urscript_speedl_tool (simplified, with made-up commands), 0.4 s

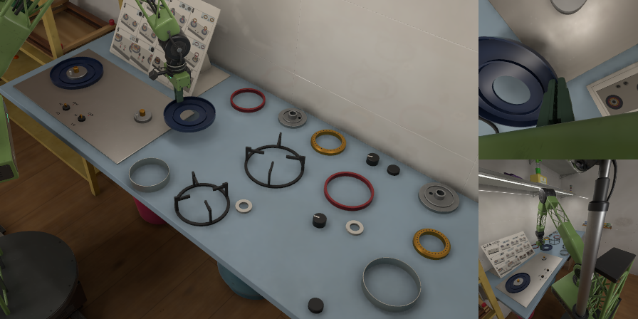R -206 1149 1470, 0 100 0, -50 0 87, 2. Base. Camera 2077, 0 70 72, 100 0 0

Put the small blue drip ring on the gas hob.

speedl(in_tool([0.087, 0.200, -0.002, -0.01, 0.00, 1.18]), a=5)
rq_move(255)
set_base([0.000, 0.000, 0.000])
